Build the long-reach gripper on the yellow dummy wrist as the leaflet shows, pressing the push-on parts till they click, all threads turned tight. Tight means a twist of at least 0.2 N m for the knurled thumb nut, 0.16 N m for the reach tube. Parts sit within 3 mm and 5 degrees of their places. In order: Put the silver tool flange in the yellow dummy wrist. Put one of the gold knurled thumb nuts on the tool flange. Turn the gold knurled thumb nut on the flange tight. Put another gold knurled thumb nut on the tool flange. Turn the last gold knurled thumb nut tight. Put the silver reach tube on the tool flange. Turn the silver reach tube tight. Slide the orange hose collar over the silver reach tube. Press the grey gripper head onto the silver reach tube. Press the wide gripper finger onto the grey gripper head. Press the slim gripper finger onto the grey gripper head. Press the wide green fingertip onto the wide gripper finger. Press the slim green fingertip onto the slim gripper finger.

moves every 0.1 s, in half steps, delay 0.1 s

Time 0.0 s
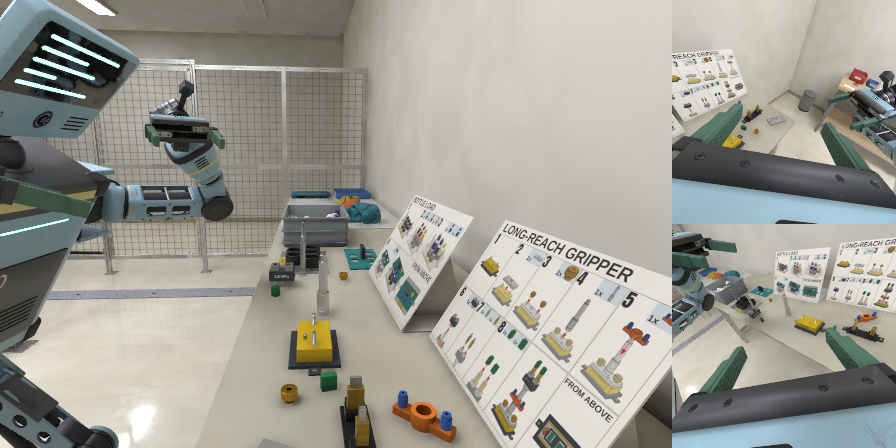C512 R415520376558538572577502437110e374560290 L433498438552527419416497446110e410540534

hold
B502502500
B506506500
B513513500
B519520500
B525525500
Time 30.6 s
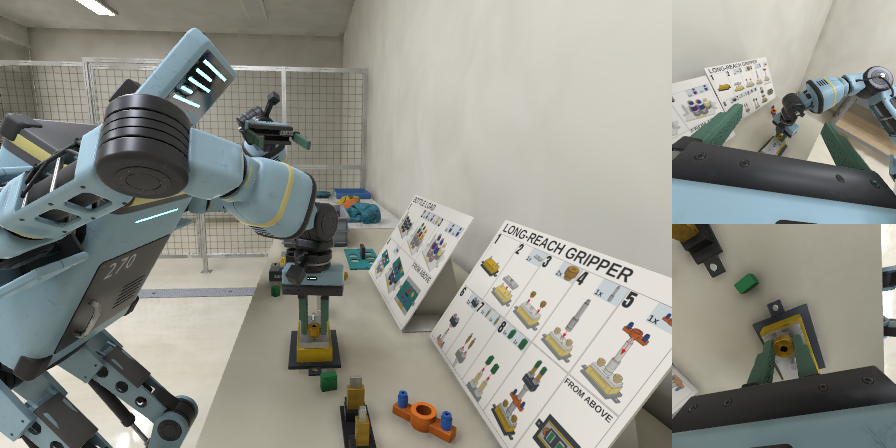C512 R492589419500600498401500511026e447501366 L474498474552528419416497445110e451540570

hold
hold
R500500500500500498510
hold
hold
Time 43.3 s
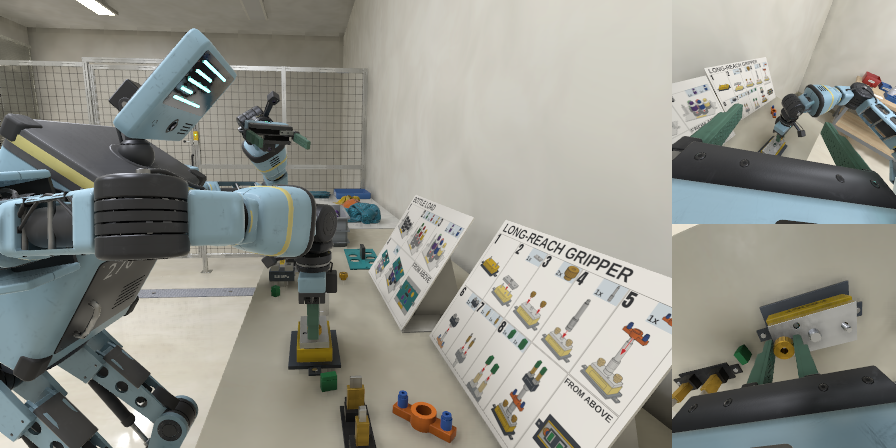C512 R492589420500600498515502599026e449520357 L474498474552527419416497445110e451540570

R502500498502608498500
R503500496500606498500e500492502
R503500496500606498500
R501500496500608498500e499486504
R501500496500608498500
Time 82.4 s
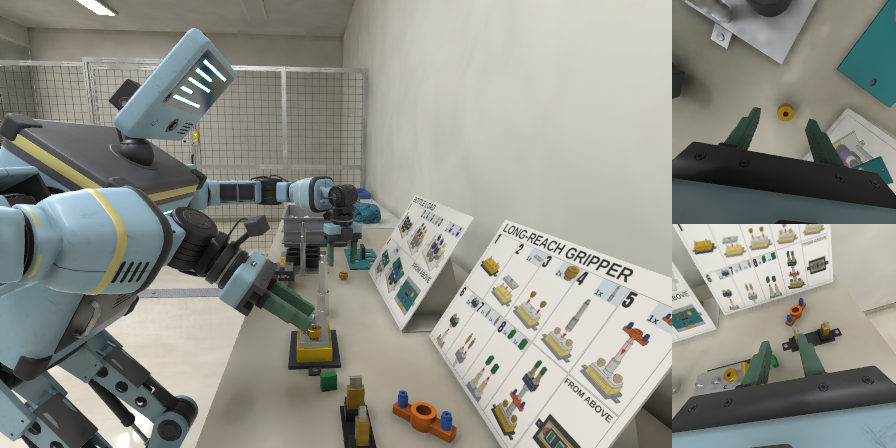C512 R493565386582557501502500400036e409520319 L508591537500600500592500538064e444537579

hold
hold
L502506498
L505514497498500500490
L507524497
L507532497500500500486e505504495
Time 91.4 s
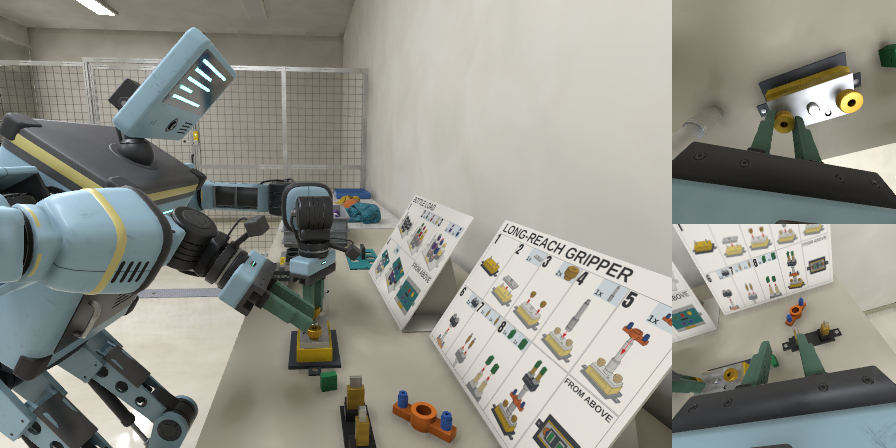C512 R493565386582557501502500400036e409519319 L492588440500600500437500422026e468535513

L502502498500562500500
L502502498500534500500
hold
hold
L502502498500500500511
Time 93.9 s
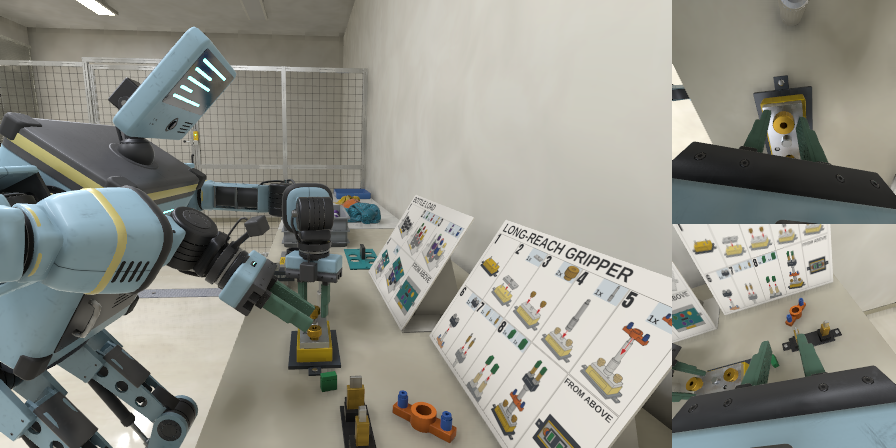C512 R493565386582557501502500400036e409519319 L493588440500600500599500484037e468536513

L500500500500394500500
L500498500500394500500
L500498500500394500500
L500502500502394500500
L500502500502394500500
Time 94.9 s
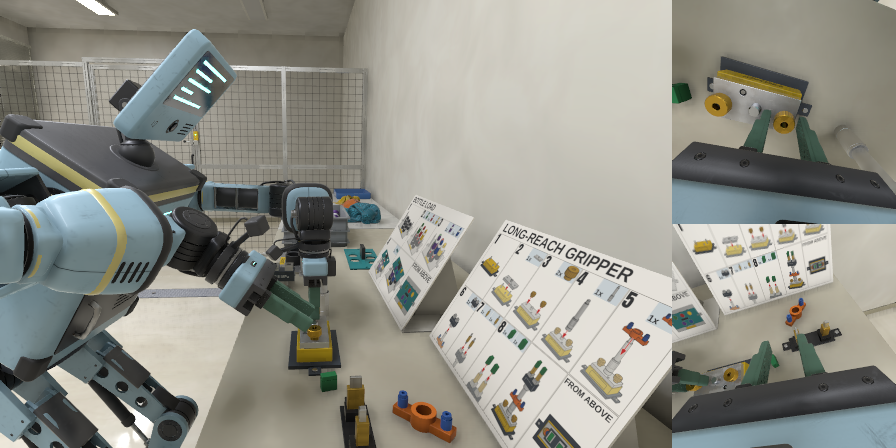C512 R493565386582557501502500400036e409520319 L493588440500600499477501597037e468536513

L500500500502394502500
L500500500500398500500
L500500500500416500500
L500500500500438500500
L500500500502468500500
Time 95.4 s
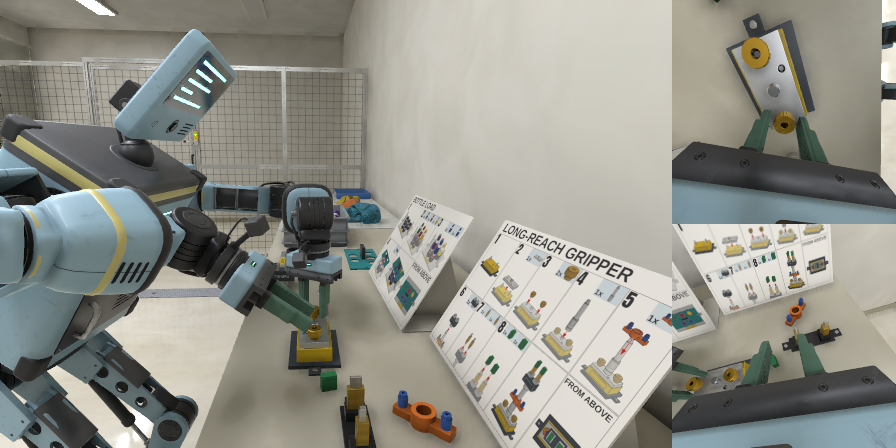C512 R493565386582557501502500400036e409520319 L493588440500600499407500536037e468537513

L500500500500490500500
hold
L500500500500500500464
hold
hold
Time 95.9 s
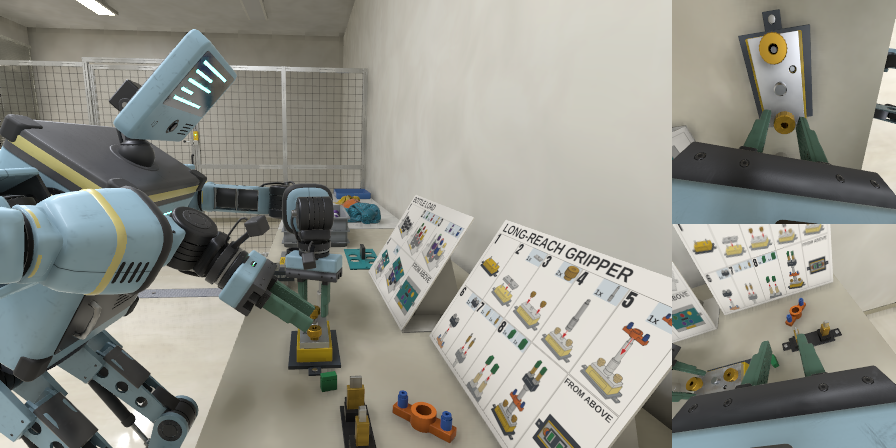C512 R493565386582557501502500400036e409520319 L493588440500600499404500527036e468537513

hold
L500500500500504500500
L500500500500522500500
L500500500500546500500
L502500500500572500500
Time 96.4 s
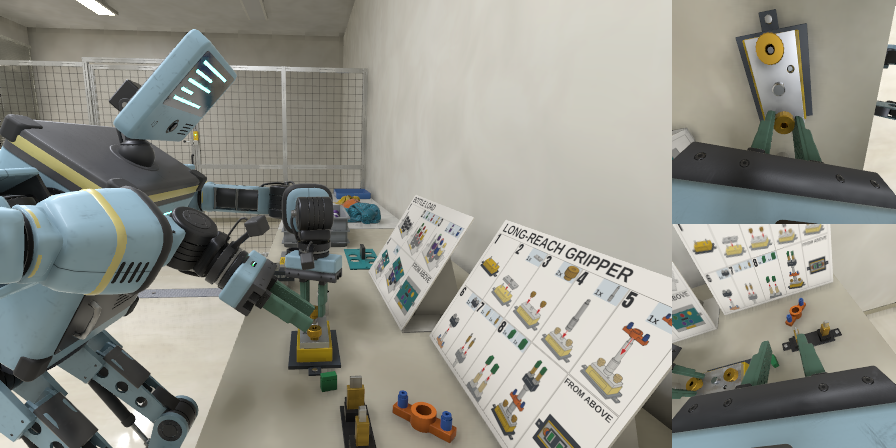C512 R493565386582557501502500400036e409520319 L492588440500600500408500538026e468537513

L502500500498594500500
L502500500498604500500
L500500500498606500500
L500500500498606498500
L500500500498606498500
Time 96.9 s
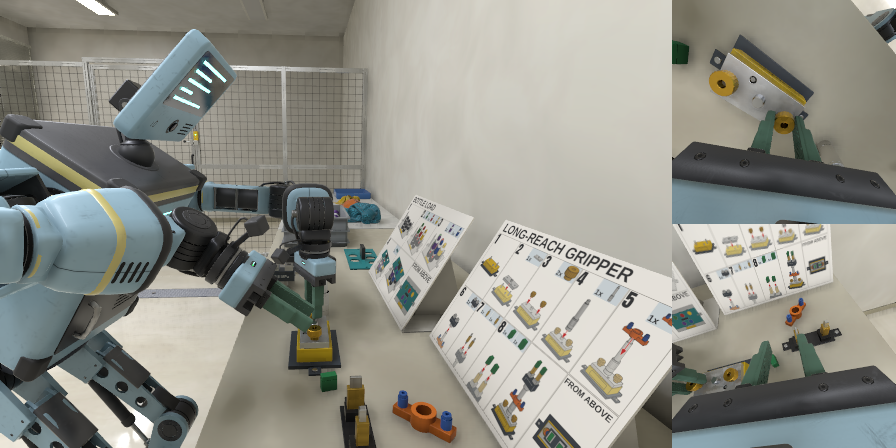C512 R493565386582557501502500400036e409520319 L492588440499600500471500596026e468537513

L500500500498606500500e500492502
L500500500498606500500
L500500500498606500500
L500500500500606500500
L500500500500606500500
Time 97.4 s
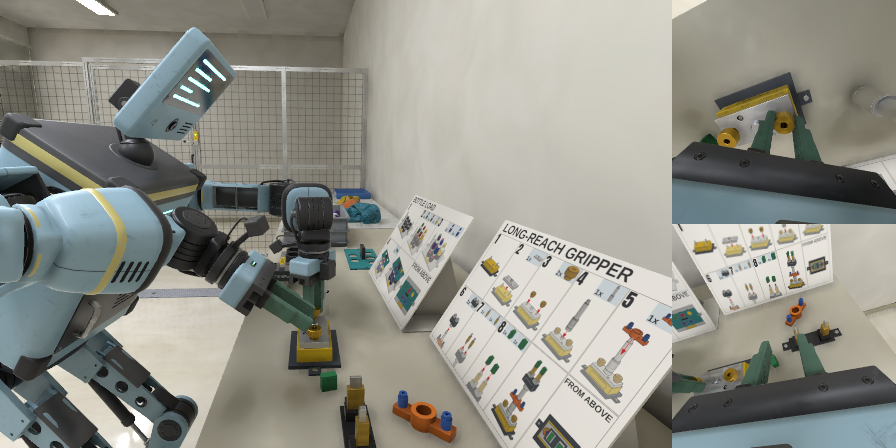C512 R493565386582557501502500400036e409519319 L492588440500600500555500583025e468536513

L500500500498606500500
L500500500498606500500
L500500500500606500500
L500500500500606500500
L500500500500606500500
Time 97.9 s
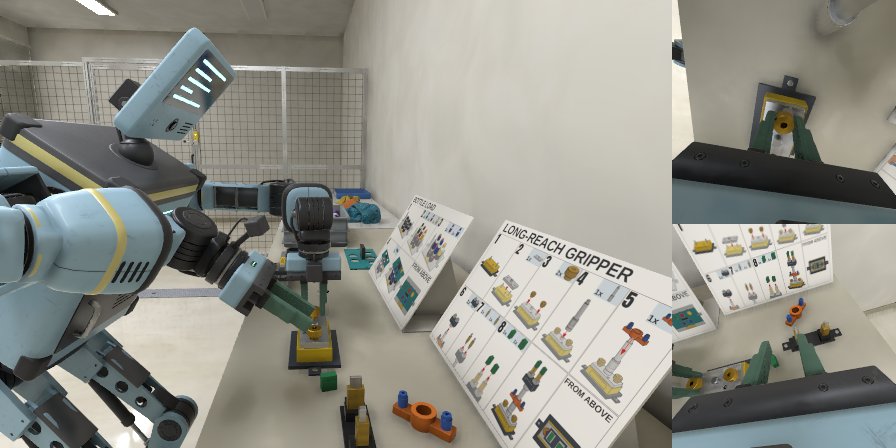C512 R493565386582557501502500400036e409519319 L492588440500600500600500500025e468536513

L500500500500606500500
L500500500500606500500
L500500500500606500500
L500500500498606500500
L500500500498606500500
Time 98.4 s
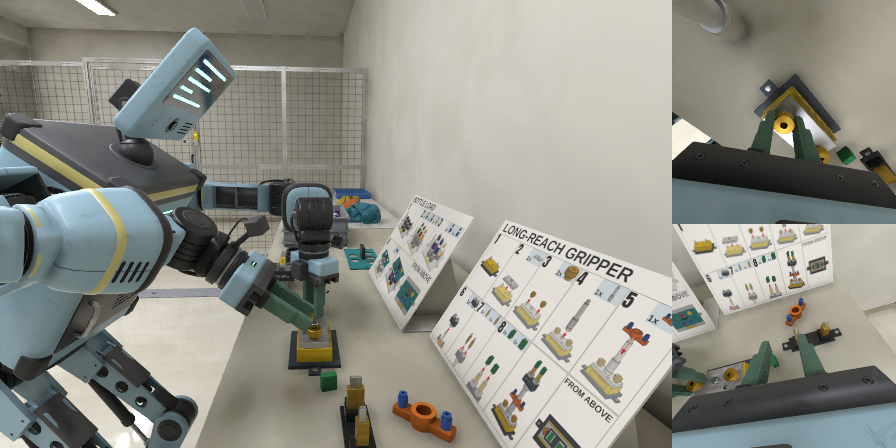C512 R493565386582557501502500400036e409519319 L492588440500600500556500417025e468535513

L500500500500606500500
L500500500500606500500
L500500500500606500500
L500500500500606500500
L500500500498604500500
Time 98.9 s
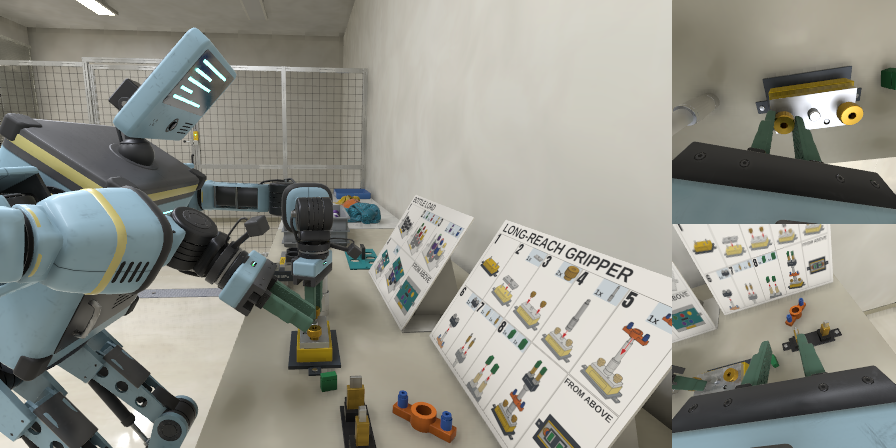C512 R493565386582557501502500400036e409519319 L492588440500600500463500407025e468535513

L500500500498586500500
L500500500500562500500
L500500500500532502500
hold
L500500500500502500500
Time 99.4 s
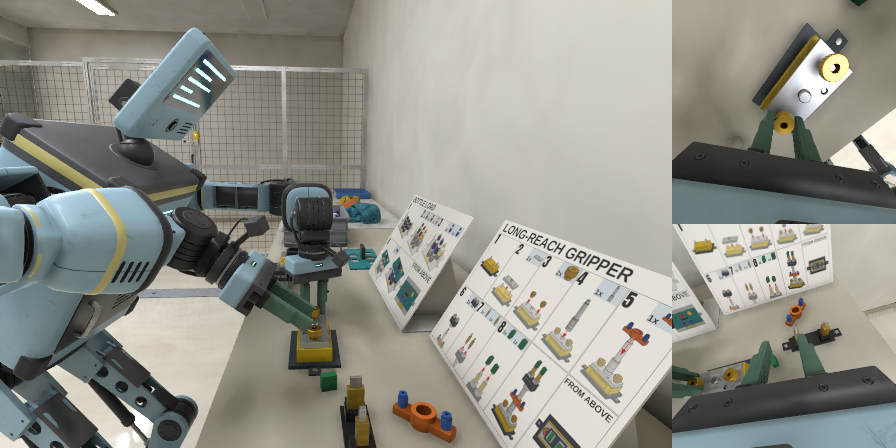C512 R493565386582557501502500400036e409519319 L492588440500600500413500451025e468535513

hold
L500500500500500500511
hold
hold
hold
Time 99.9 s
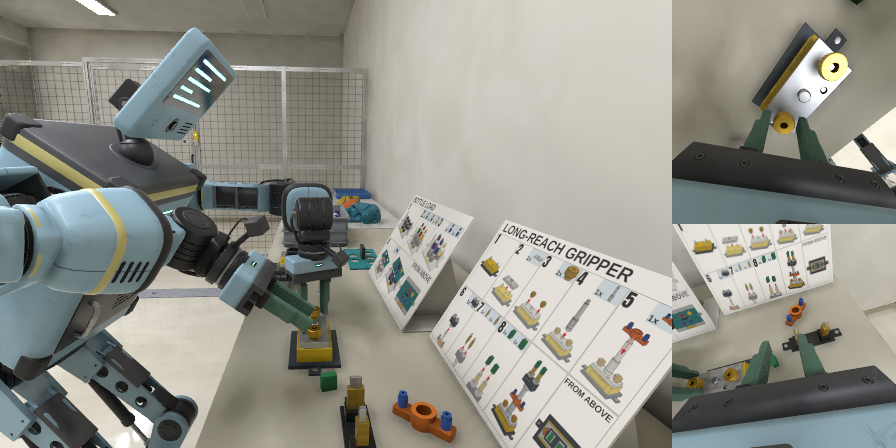C512 R493565386582557501502500400036e409519319 L492588440500600500413500451036e468535513

L500500500500496500500
L500500500500478500500
L500500500500456500500
L500500500500428500500
L500500500502406502500
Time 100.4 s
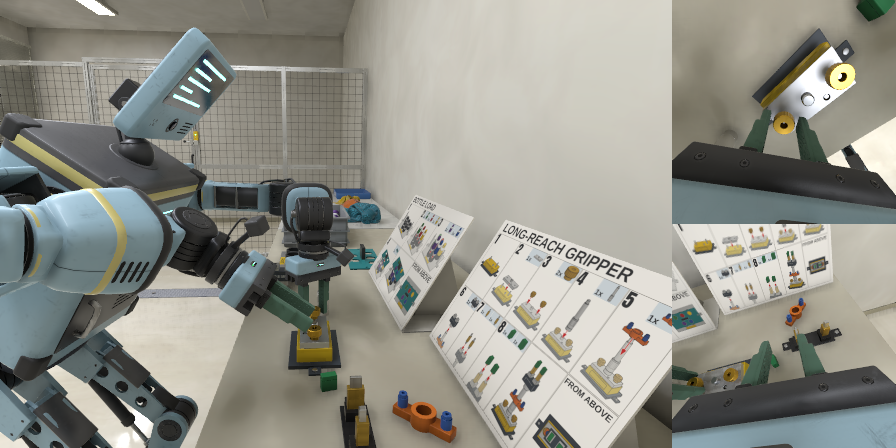C512 R493565386582557501502500400036e409519319 L492588440500600499426500433036e468535513

L500500500502396502500
L500500500500394500500
L500500500500394500500e502494500
L500500500500394500500
L500500500502394500500
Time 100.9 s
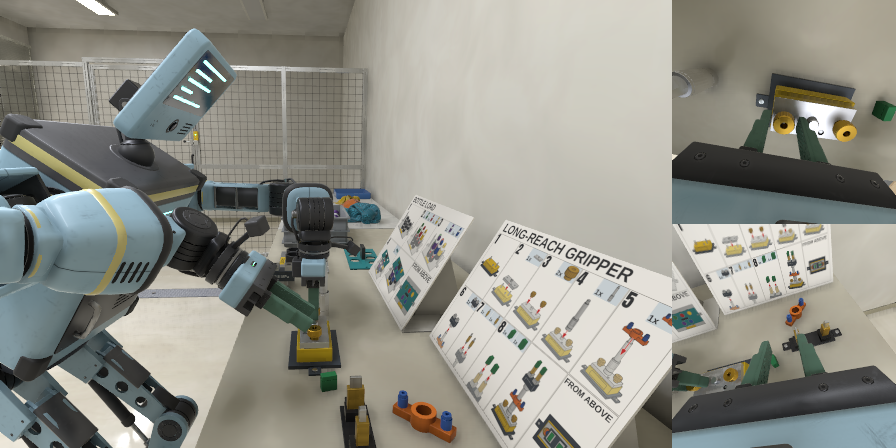C512 R493565386582557501502500400036e409520319 L492589440499600500523500403036e468535513

L502498500500394500500
L500500500500394500500
L500500500502394500500
L500500500502394500500
L500500500500394500500
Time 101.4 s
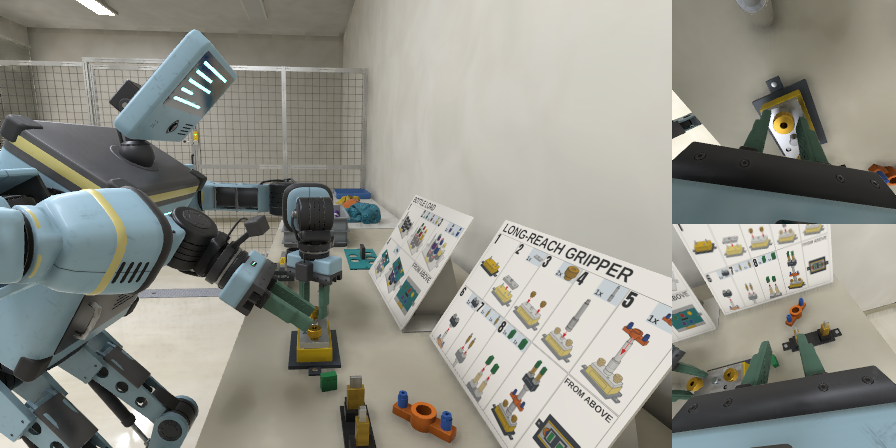C512 R493565386582557501502500400036e409520319 L493588440499600500594500465036e468535513

L500500500500394500500
L500500500500394500500
L500500500502394500500
L500500500502394500500
L500500500500394500500
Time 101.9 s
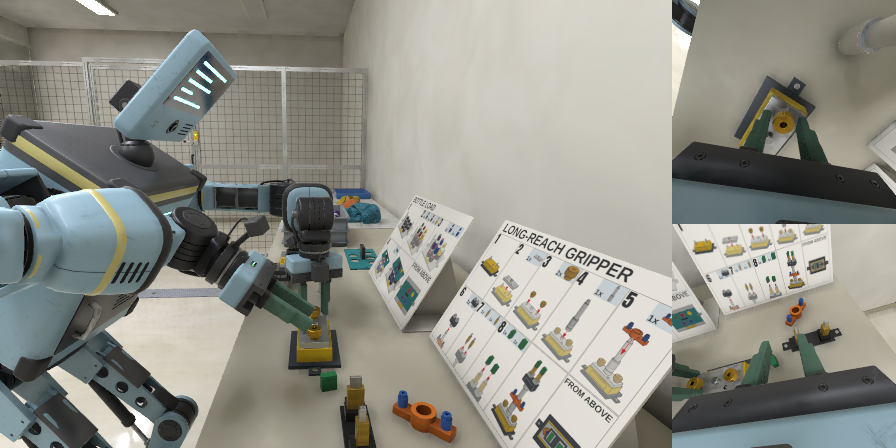C512 R493565386582557501502500400036e409520319 L493588440500600500587501550036e468536513

L500500500500394500500
L500500500500394500500
L500500500502394500500
L500500500502394500500
L500500500500394500500
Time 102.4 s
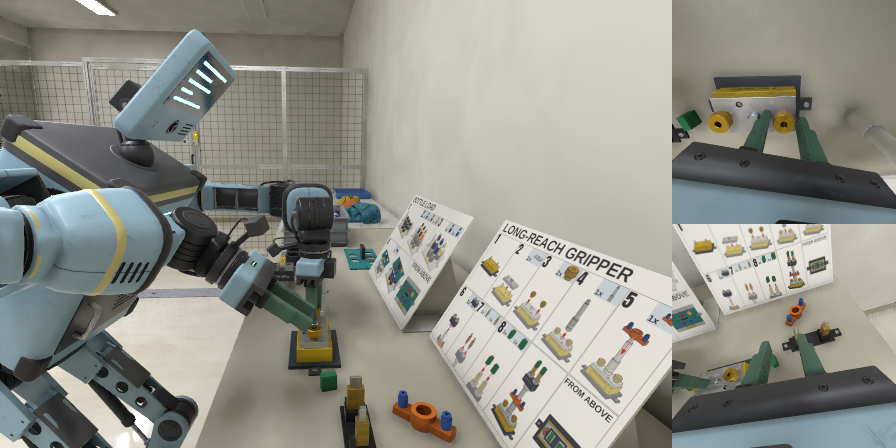C512 R493565386582557501502500400036e409520319 L493588440500600500497500600036e468536513

L500500500500394500500
L500500500500394500500
L500500500502394500500
L500500500502396500500
L500500500500416500500
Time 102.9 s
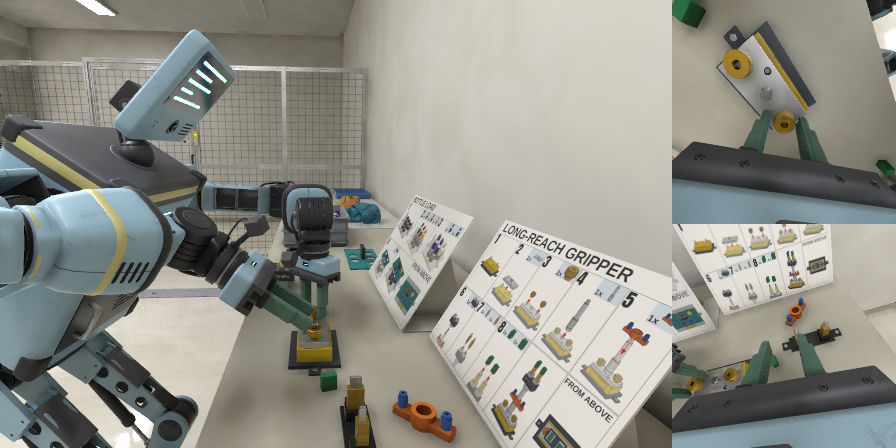C512 R493565386582557501502500400036e409520319 L493588440500600500421500561036e468537513

L500500500500440500500
L500500500500466500500
hold
hold
L500500500500502500464
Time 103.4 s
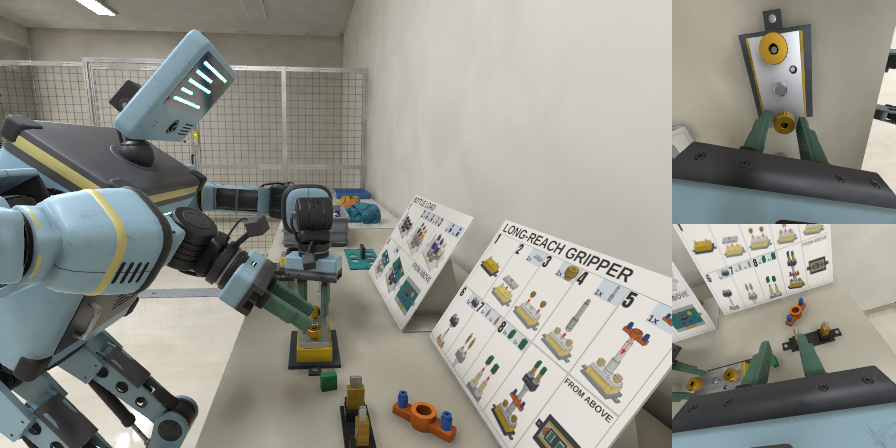C512 R493565386582557501502500400036e409520319 L493588440500600500404500527036e468538513

hold
hold
hold
L500500500500502500500
L500500500500522500500
L500500500500546500500
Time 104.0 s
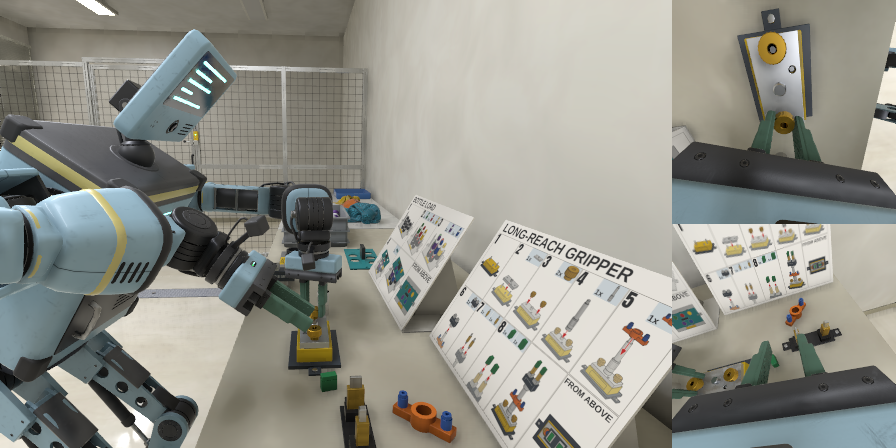C512 R493565386582557501502500400036e409520319 L492588440500600500404500530025e468537513

L500500500500572500500
L502500500500594500500
L502500500498604500500
L502500500498606500500e500490502
L500500500500606500500
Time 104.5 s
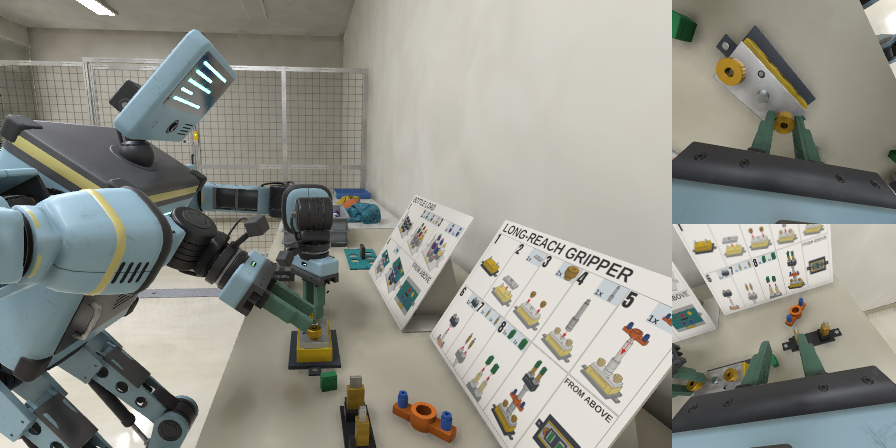C512 R493565386582557501502500400036e409520319 L492588440500600500444500583025e468537513

L500500500498606500500
L502500500498606500500
L502500500498606500500
L502500500498606500500
L500500500498606500500
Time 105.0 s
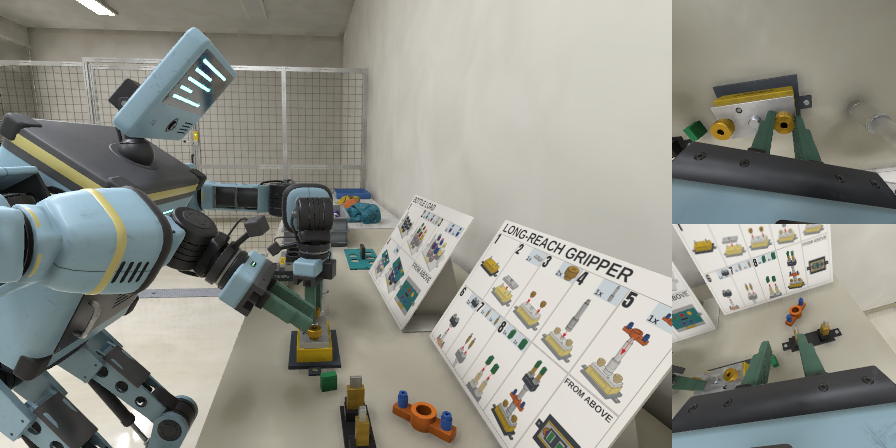C512 R493565386582557501502500400036e409519319 L492588440500600500538500593025e468536513

L500500500498606500500
L500500500498606500500
L500500500500608500500
L500500500500608500500
L500500500498606500500
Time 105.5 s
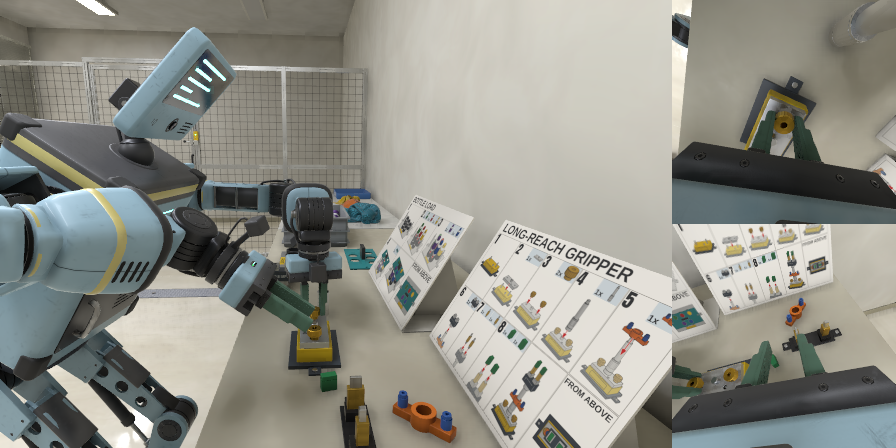C512 R493565386582557501502500400036e409519319 L492588440500600500598500520025e468536513

L500500500498606500500
L500500500500606500500
L500500500500606500500
L500500500500606500500
L500500500500606500500
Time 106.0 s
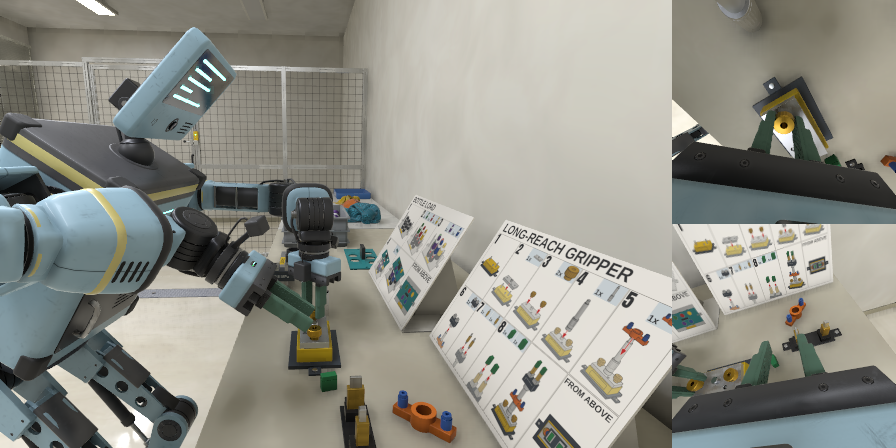C512 R493565386582557501502500400036e409519319 L492588440500600500564500423025e468535513

L500500500498606500500
L500500500498606500500
L500500500498606500500
L500500500500608500500
L500500500500608500500
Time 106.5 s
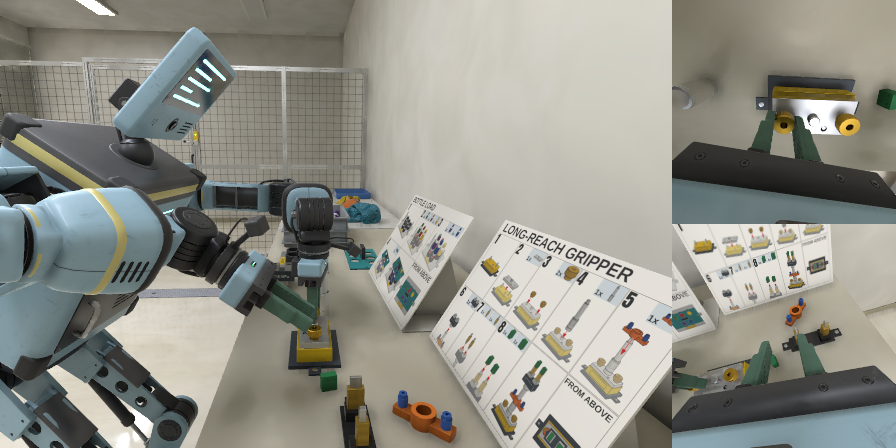C512 R493565386582557501502500400036e409519319 L492588440500600500481500402025e468535513

L500500500500602500500
L500500500500584500500
L500500500498562500500
L500500500498534500500
hold
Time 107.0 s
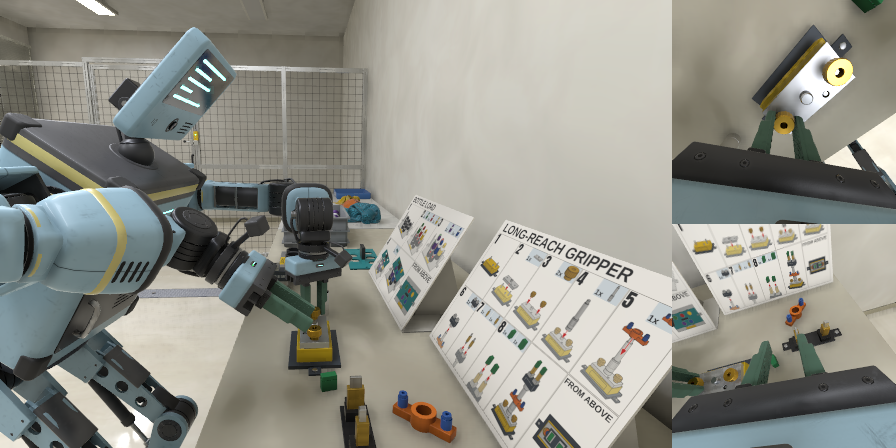C512 R493565386582557501502500400036e409519319 L492589440500600500415500447025e468535513

hold
L500500500500500500511
hold
hold
hold
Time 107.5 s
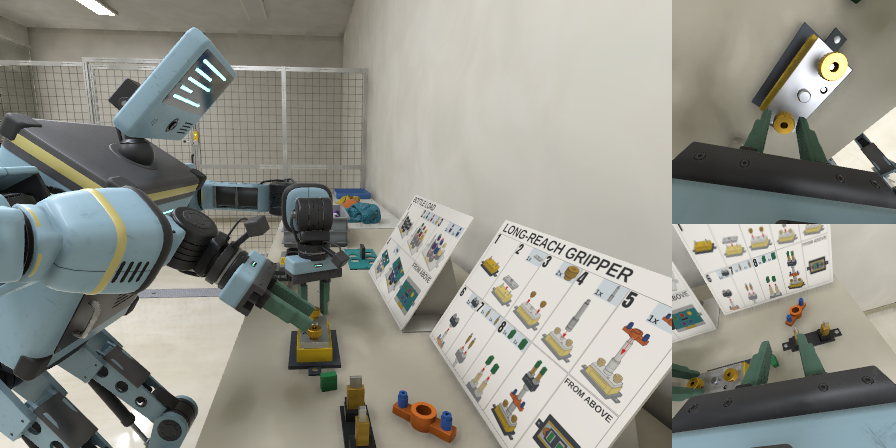C512 R493565386582557501502500400036e409519319 L492589440500600499412500452036e468535513

L500500500500496500500
L500500500500478500500
L500500500502454500500
L500500500502426502500
L500500500500406500500
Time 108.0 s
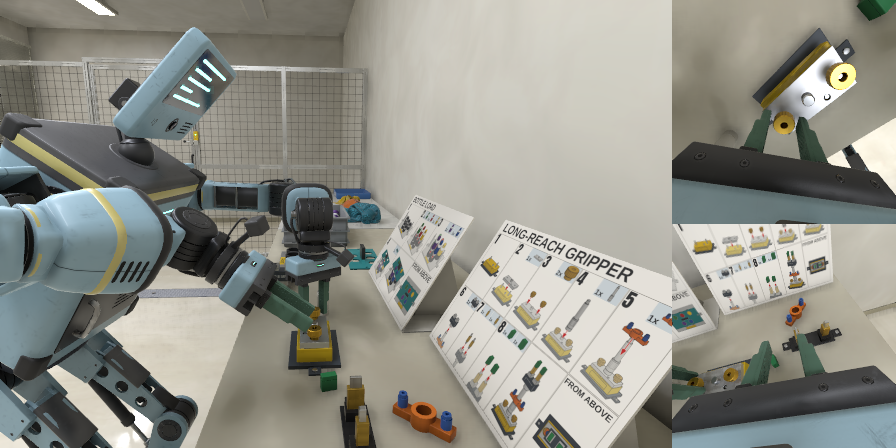C512 R493565386582557501502500400036e409519319 L492589440500600500426500433036e468535513

L500500500500396500500
L500500500500394500500e500494502
L500500500500394500500
L500500500500394500500
L500502500500394502500
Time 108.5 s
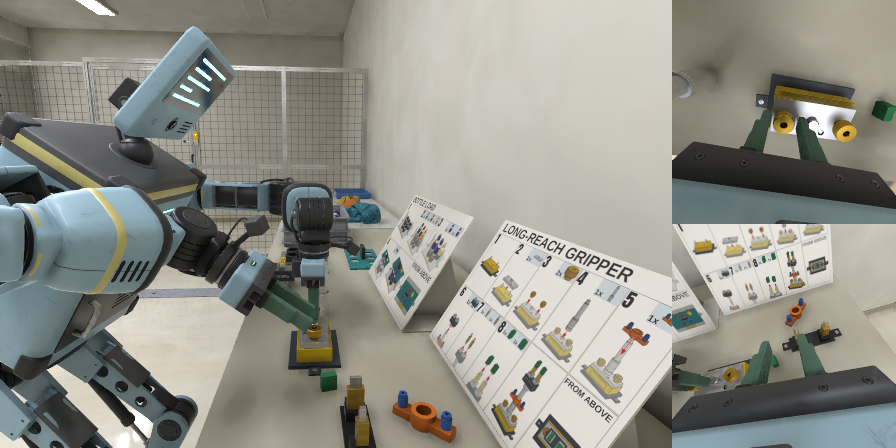C512 R493565386582557501502500400036e409519319 L492589440500600499522499403036e468535513

L500500500502394500500
L500500500502394500500
L500500500500394500500
L500500500500394500500
L500500500500394500500
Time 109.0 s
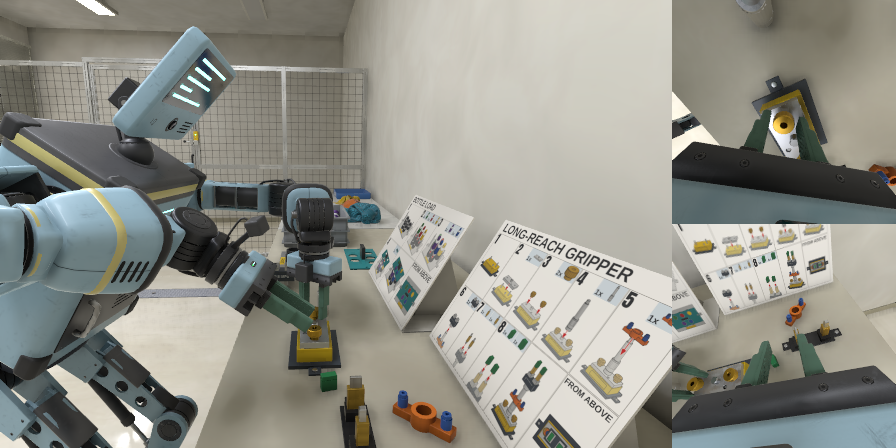C512 R493565386582557501502500400036e409519319 L492589440500600500594500465036e468536513

L500500500500394500500
L500500500500394500500
L500498500502394500500
L500500500502394500500
L500500500500394500500
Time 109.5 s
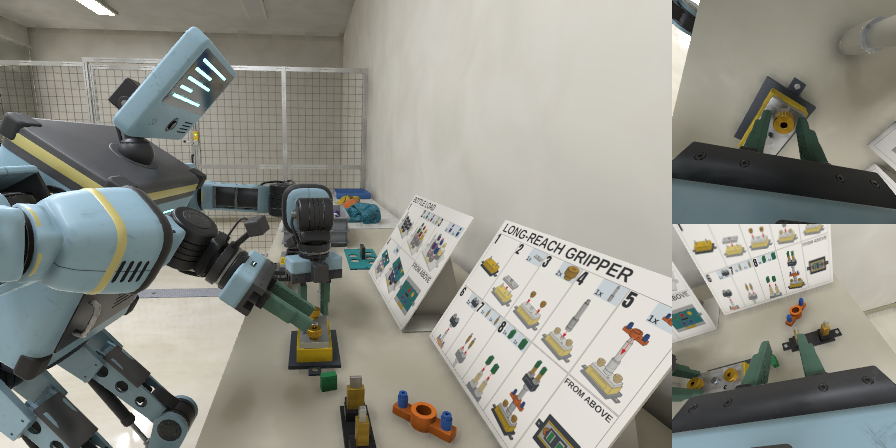C512 R493565386582557501502500400036e409519319 L492589440500600500581500558036e468536513

L500500500500394500500e502496502
L500500500500394500500
L500500500502394500500
L500498500502394500500
L500500500500394500500
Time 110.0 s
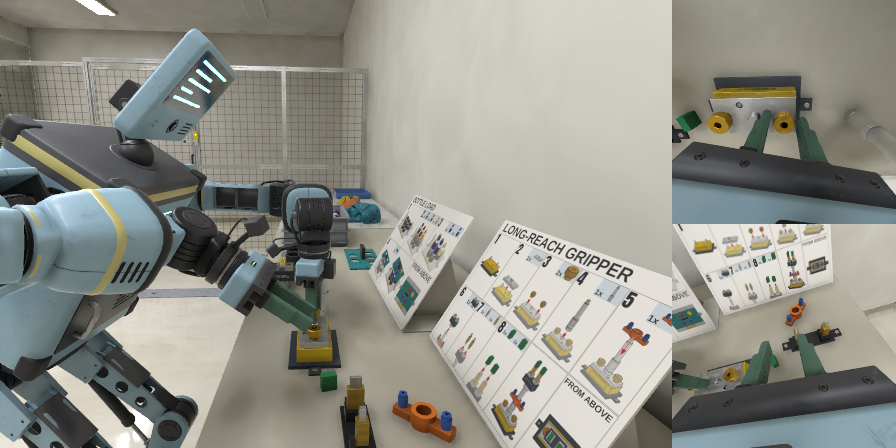C512 R493565386582557501502500400036e409520319 L492588440500600500497500600036e468536513

L500500500500394500500
L500500500500394500500
L500500500500394500500
L500500500500398500500
L502500500502416502500
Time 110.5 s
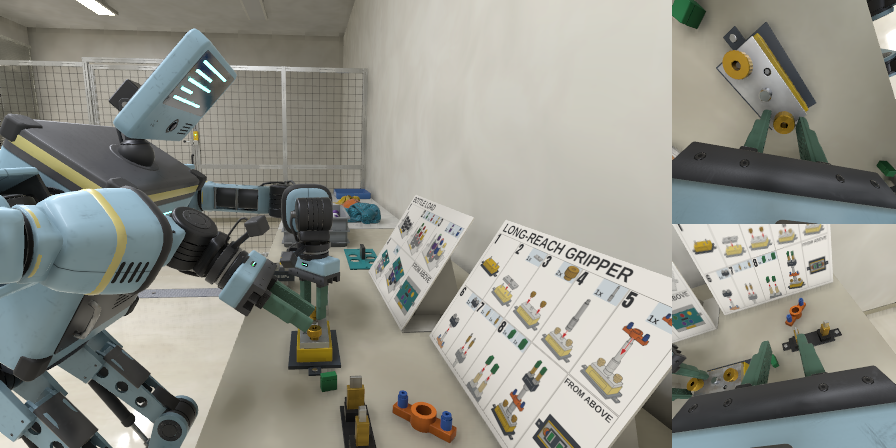C512 R493565386582557501502500400036e409520319 L492588440500600499421501561036e468537513

L500500500502438502500
L500500500500466500500
hold
hold
L500502500500502500464
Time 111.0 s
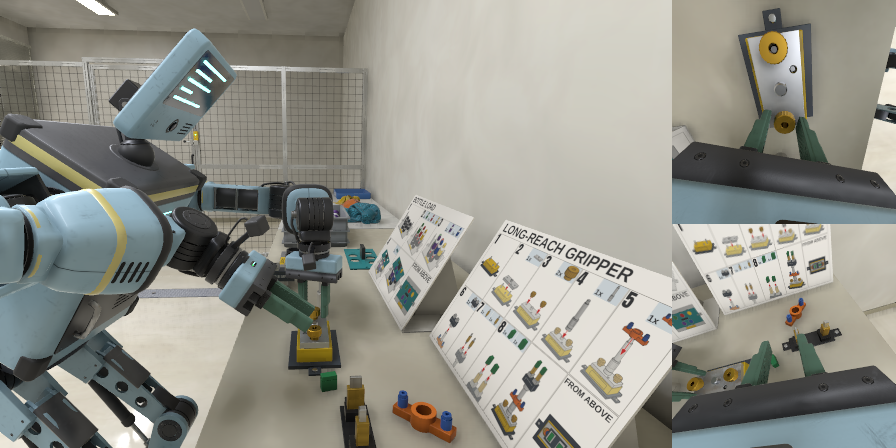C512 R493565386582557501502500400036e409520319 L493588440500600500404500527036e468537513

hold
L500500500
hold
L500500500500504500500
L500500500500522500500
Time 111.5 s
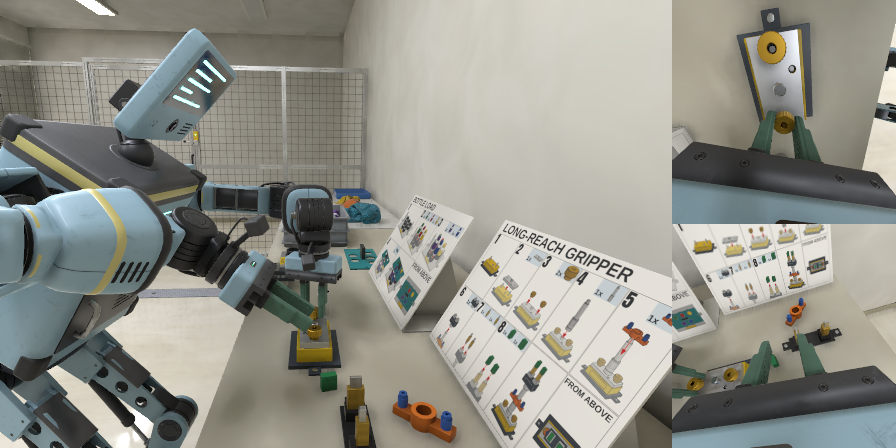C512 R493565386582557501502500400036e409520319 L492589440500600500404500528025e468537513

L500500500500544500500
L500500500500572500500
L500500498500594500500
L500500500498604500500
L500500500498606500500
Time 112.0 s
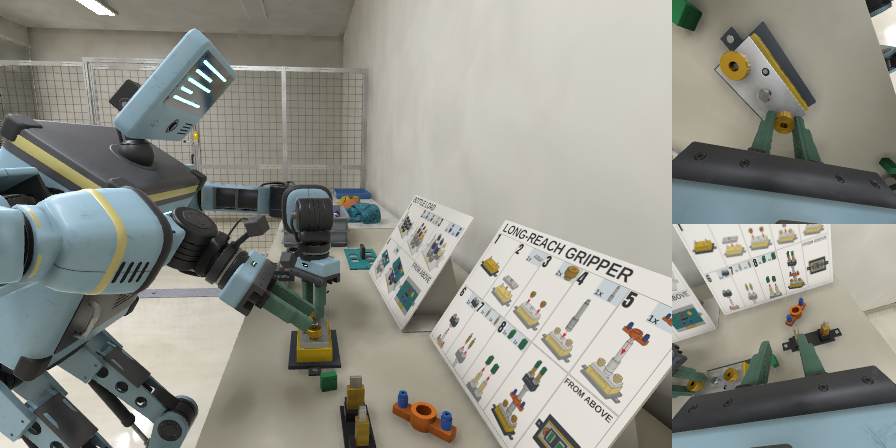C512 R493565386582557501502500400036e409520319 L492589440500600500436500577025e468537513

L500500500500606500500
L500500500500606500500
L500500500498606500500
L500500500498606500500
L500500500498606500500
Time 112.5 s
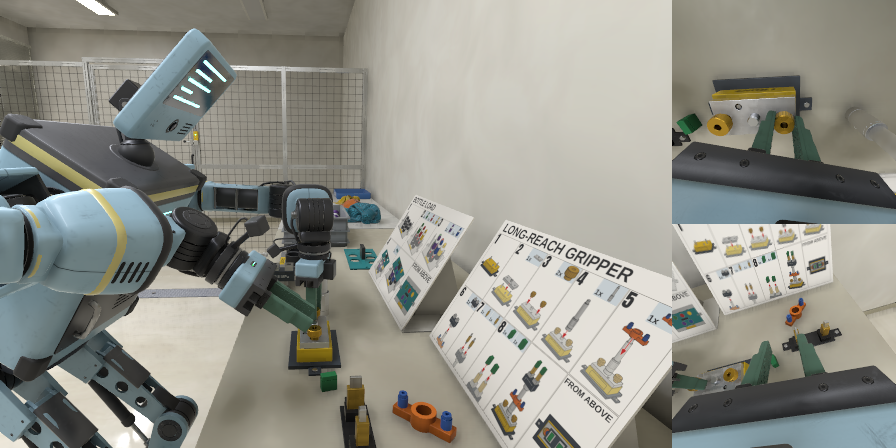C512 R493565386582557501502500400036e409520319 L492589440500600500529500596025e468537513

L500500500498606500500
L500500500498606500500
L500500500498606500500
L500500500498606502500
L500500500498606502500
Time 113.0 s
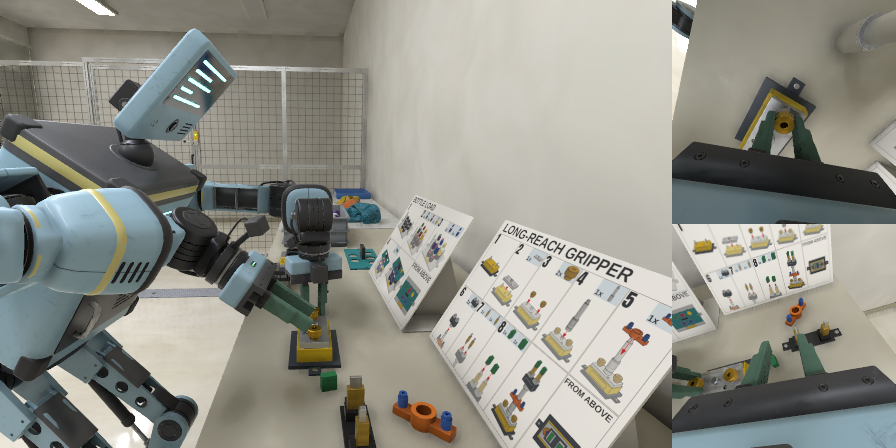C512 R493565386582557501502500400036e409520319 L492589440500600500596500529025e468536513

L500500500498606502500
L500500500498606502500
L500500500498606502500
L500500500498606500500e500492502
L500500500498606500500
